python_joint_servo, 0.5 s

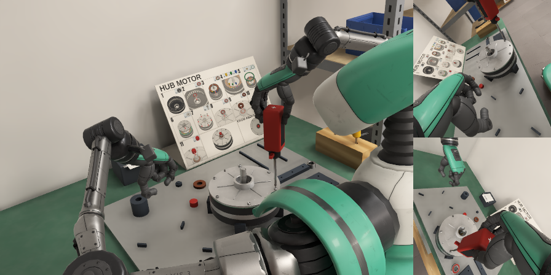R joints 117 43 -71 122 89 -87 51, 400 -39 314, 3 -4 -100, 87 49 1, 36, tips 14 21 124, 21 72 125, 4 72 125, -13 69 122, -28 83 110. L joints 84 67 -60 100 111 -79 -39, 485 236 191, -1 0 -100, -31 95 0, 16, tips 17 -25 106, 17 -69 108, 6 -44 74, -10 -40 66, -21 -39 60. Torso joints 239. Base. Camera -269 554 742, 76 -46 -46, -56 -83 -9
right.servo_j([2.044, 0.755, -1.248, 2.124, 1.548, -1.525, 0.888])
right.gripper.move(0.036)
right.move_thumb(0.014, 0.021, 0.124)
right.move_index(0.021, 0.072, 0.125)
right.move_middle(0.004, 0.072, 0.125)
right.move_ring(-0.013, 0.069, 0.122)
right.move_little(-0.028, 0.083, 0.110)
left.servo_j([1.458, 1.164, -1.046, 1.747, 1.941, -1.382, -0.681])
left.gripper.move(0.016)
left.move_thumb(0.017, -0.025, 0.106)
left.move_index(0.017, -0.069, 0.108)
left.move_middle(0.006, -0.044, 0.074)
left.move_ring(-0.010, -0.040, 0.066)
left.move_little(-0.021, -0.039, 0.060)
torso.move(0.239)
base.move(0.000, 0.000, 0.000)

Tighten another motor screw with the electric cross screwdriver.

right.servo_j([2.036, 0.757, -1.253, 2.134, 1.538, -1.523, 0.894])
right.gripper.move(0.020)
right.move_thumb(0.014, 0.064, 0.106)
right.move_index(0.020, 0.047, 0.117)
right.move_middle(0.004, 0.059, 0.121)
right.move_ring(-0.011, 0.059, 0.119)
right.move_little(-0.028, 0.082, 0.110)
left.servo_j([1.457, 1.165, -1.045, 1.748, 1.942, -1.382, -0.681])
